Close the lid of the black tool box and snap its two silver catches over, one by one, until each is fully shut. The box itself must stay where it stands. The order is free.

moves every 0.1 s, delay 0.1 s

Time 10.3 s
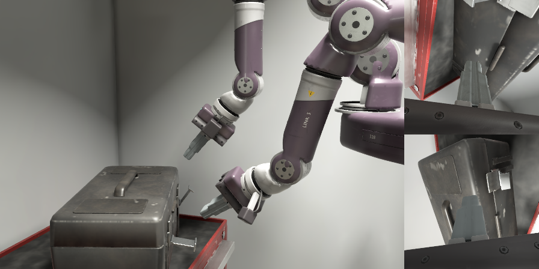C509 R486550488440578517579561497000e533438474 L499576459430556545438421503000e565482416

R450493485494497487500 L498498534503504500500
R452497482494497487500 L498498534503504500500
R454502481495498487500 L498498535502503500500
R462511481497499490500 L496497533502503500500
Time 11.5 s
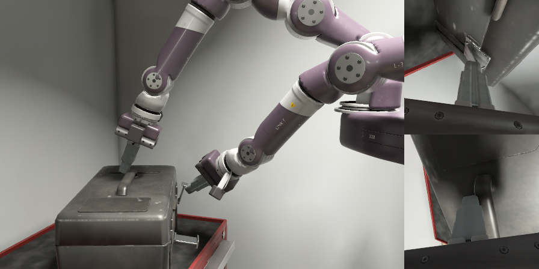C509 R452558477462592505592538497000e519453468 L489573491435553555438421502000e568498425

R521513498 L495502506
R521514498 L496502505
R519514497
hold
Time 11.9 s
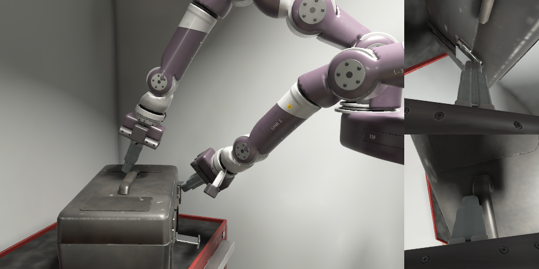C509 R453558478460592506592540497000e519452469 L487572492435553555438421502000e568501425

R518514497498500493500
hold
R519514497
R518513497
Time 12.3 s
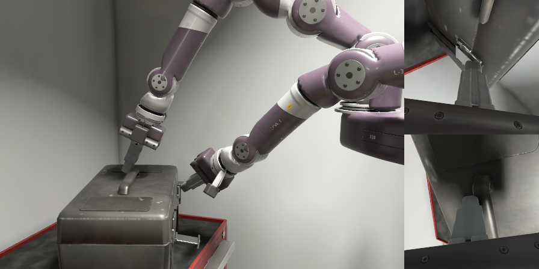C509 R453558478460591506591540497000e519452469 L487572492435553555438422502000e568501425

R511509498499499492500 L500501502
R504505498500497493500 L504502498
R499503496499497494500 L511506492500499500500
R496502492 L519511483501499500500
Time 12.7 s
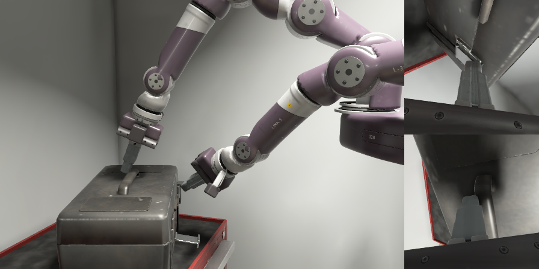C509 R452558478464593506593537500000e519453469 L488572492434552555439421501000e568499425

R494502487 L519512474501499500500
R494497484499500500500 L516513466500498500500
R497496481498499500500 L514516460499497500500
R499497480 L512518457497496500500
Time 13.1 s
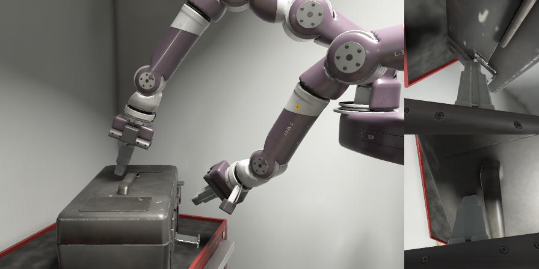C509 R449558473466594504594534500000e517455466 L495578480433552553438421500000e568493423

R501499479 L511519457497496500500
R501499480498500500500 L510520458497496500500
R501499479 L509518462497497500500
R501499478498499500500 L508518465497497500500
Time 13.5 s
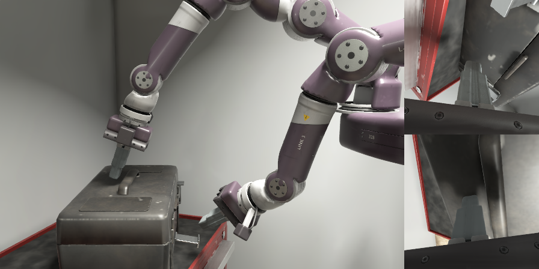C509 R448558464466594502594534500000e517455462 L499587462431554547438421499000e565493418

R503499477 L508516471497497500500
R504499479499499501500 L508514476
R503499487 L505508486499499501500
R502499495499500500500
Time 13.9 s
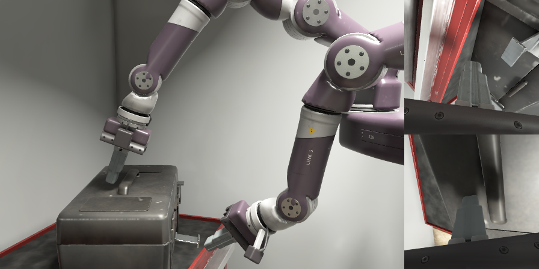C509 R449558455466594500594534500000e517454457 L502594450429556543438421500000e563495414

L501499500500499500500
hold
hold
L496502488499499500500
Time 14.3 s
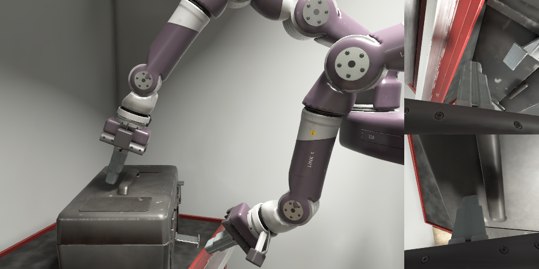C509 R449558455466594499594534500000e517454457 L502594450429556543438421500000e563496413

R502499498 L491505477497497500500
L490500478497497500500
R501500498 L491490485498498500500
R502500498 L496479493
